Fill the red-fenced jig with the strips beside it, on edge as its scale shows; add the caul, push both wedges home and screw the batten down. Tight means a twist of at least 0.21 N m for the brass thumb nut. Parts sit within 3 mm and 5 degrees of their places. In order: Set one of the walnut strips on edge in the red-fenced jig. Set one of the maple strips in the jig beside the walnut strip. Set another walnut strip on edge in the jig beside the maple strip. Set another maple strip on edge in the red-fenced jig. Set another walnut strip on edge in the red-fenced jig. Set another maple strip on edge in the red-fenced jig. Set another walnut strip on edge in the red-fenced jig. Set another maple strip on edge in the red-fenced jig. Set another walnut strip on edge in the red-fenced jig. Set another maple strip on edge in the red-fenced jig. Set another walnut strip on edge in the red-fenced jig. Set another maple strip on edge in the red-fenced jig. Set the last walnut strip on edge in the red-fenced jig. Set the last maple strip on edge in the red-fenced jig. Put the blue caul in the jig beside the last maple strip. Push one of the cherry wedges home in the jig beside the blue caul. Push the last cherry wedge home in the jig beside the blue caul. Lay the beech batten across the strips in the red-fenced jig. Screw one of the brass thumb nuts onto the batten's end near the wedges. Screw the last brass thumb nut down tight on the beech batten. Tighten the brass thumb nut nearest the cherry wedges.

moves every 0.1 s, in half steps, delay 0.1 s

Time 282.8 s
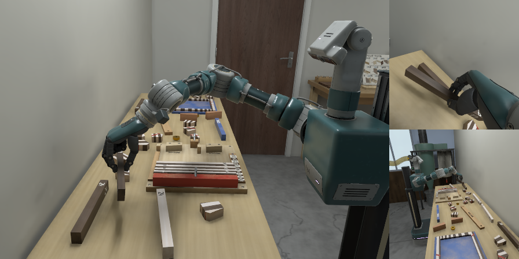C519 R451595449489599497403488478012t515532624i524559626m506560625r491541557l479540552e522551528

R503500497500500500500
Rr500501499
B500499500
B499497502
B496493506
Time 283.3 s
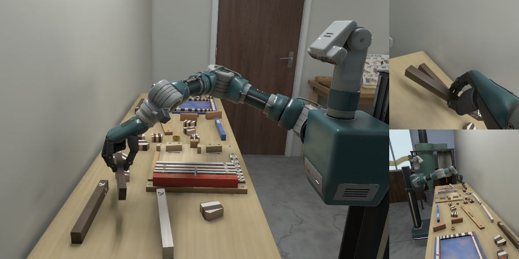C519 R451595449488599497403488478012t515532624i524559626m506560625r490542556l478541551e522551528

B493487510
B490481513
B488476517
B486471521
B484467525
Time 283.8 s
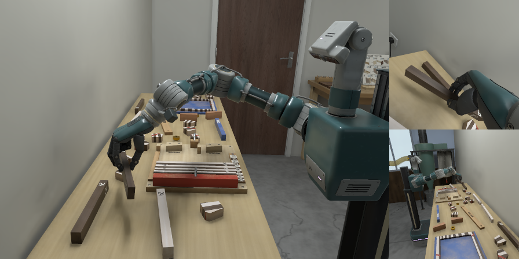C519 R455595451488599497404488474012t515532624i524559626m506560625r490542556l478541551e524551532

B482463528
B480459530
B478454533
B476451536
B474448538
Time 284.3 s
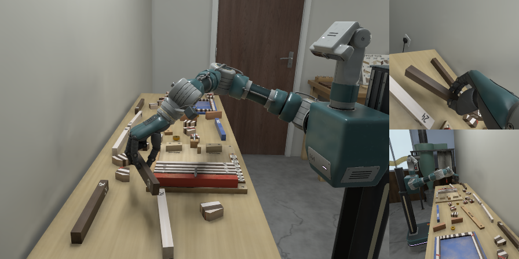C519 R467595455489599495408488464012t515532624i524559626m506560625r490542556l478541551e526551544

B473445540
B473443542
B473441544
B472440544
B471439545
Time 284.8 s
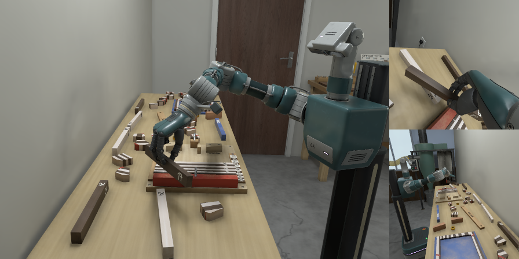C519 R484595464490599493415488448012t515532624i524559626m506560625r490542556l478541551e526551564

B471438545
B471438545
B471439545
B471440544
B472442543
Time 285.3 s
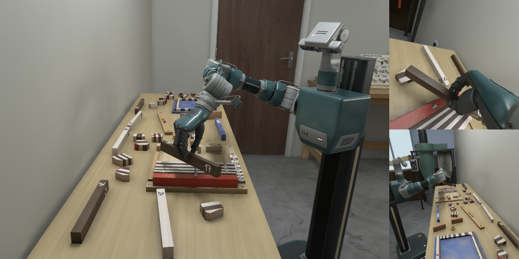C519 R499595477491599492426488434012t515532624i524559626m506560625r490542556l478541551e524551582

B473444541
B474446540
B476448538
B477452535
B478456532
